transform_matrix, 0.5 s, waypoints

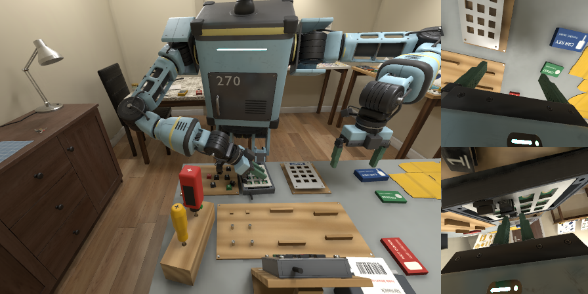R 320 100 35, -18 74 -64, -97 -24 0, 21. L 345 370 127, 1 -1 -100, -17 99 -1, 110. Base. Camera 901 62 510, -83 -16 -53, -17 98 -3
right matrix: 0.151 -0.972 -0.182 0.320 -0.626 -0.236 0.743 0.100 -0.765 0.001 -0.644 0.035; gripper: 0.021
left matrix: -0.986 -0.168 0.011 0.345 -0.168 0.986 -0.005 0.370 -0.010 -0.007 -1.000 0.127; gripper: 0.110
base: 0.000 0.000 0.000

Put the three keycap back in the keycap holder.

right matrix: 0.290 -0.928 -0.233 0.322 -0.646 -0.370 0.668 0.094 -0.706 -0.043 -0.707 0.062
left matrix: -0.986 -0.169 0.005 0.344 -0.169 0.986 -0.006 0.370 -0.004 -0.007 -1.000 0.127
